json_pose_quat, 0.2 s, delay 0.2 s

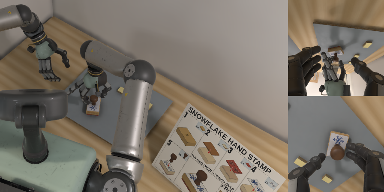R 571 30 84, -1 0 -100, -55 84 0, 47, tips 0 -33 145, 23 31 146, 0 31 146, -23 103 129. L 589 185 145, -10 -56 -82, 98 -19 1, 68, tips 0 44 145, 23 -42 147, 0 -42 146, -23 -42 147. Base. Camera -543 -383 1603, 61 12 -78, 32 -94 10
{"right": {"position": [0.571, 0.030, 0.084], "rotation": [0.006, 0.287, -0.958, 0.000], "gripper": 0.047, "thumb": [0.000, -0.033, 0.145], "index": [0.023, 0.031, 0.146], "middle": [0.000, 0.031, 0.146], "ring": [-0.023, 0.103, 0.129]}, "left": {"position": [0.589, 0.185, 0.145], "rotation": [0.191, 0.738, 0.606, -0.227], "gripper": 0.068, "thumb": [0.000, 0.044, 0.145], "index": [0.023, -0.042, 0.147], "middle": [0.000, -0.042, 0.146], "ring": [-0.023, -0.042, 0.147]}, "base": [0.000, 0.000, 0.000]}

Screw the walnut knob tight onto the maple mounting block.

{"right": {"position": [0.566, 0.032, 0.085], "rotation": [0.005, 0.666, -0.746, -0.001], "index": [0.023, 0.030, 0.146], "middle": [0.000, 0.030, 0.146]}, "left": {"position": [0.589, 0.185, 0.144], "index": [0.023, -0.042, 0.146], "ring": [-0.023, -0.042, 0.146]}}
